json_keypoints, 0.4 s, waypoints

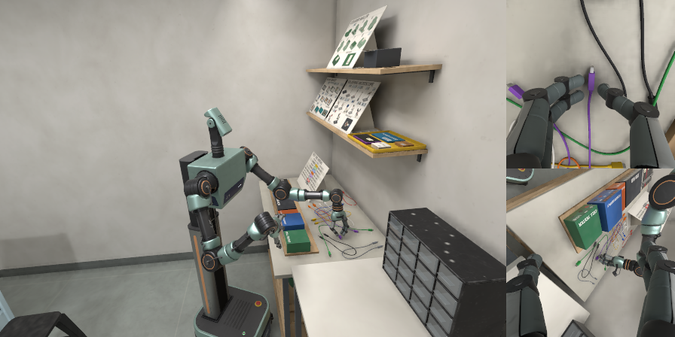R 424 -116 1069, 0 76 -65, -9 64 76, 126, tips 0 -75 146, 12 74 147, -12 74 147. L 658 258 854, 12 -8 -99, -81 -59 -5, 17, tips 0 18 146, 12 -16 147, -12 -16 147. Base. Camera 786 -1125 1800, -40 84 -35, 91 40 -8
{"right": {"points": [424.5, -207.9, 1146.4, 431.0, -163.2, 1013.4, 417.4, -69.3, 1124.5], "thumb": [0.0, -74.9, 145.6], "index": [11.5, 73.7, 146.7], "middle": [-11.5, 73.7, 146.7]}, "left": {"points": [643.3, 267.5, 973.1, 642.7, 246.8, 853.4, 672.5, 268.4, 855.2], "thumb": [0.0, 17.7, 145.7], "index": [11.5, -16.5, 146.5], "middle": [-11.5, -16.1, 146.7]}, "base": [0.0, 0.0, 0.000]}

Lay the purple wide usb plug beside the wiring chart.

{"right": {"points": [424.1, -207.9, 1146.6, 430.6, -163.2, 1013.6, 416.9, -69.3, 1124.7]}, "left": {"points": [643.6, 267.2, 956.2, 643.7, 246.6, 836.5, 673.4, 268.1, 838.5], "thumb": [0.0, 17.6, 145.6], "index": [11.5, -16.8, 146.5], "middle": [-11.5, -16.0, 146.7]}, "base": [0.2, -0.1, 0.001]}
